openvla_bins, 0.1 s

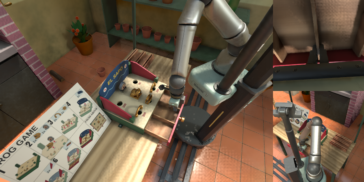R 231 102 835, 16 68 72, 46 -69 55, 5. Base. Camera 752, -1 -63 -78

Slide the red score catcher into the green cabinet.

125 127 130 128 128 128 0 128 128 128
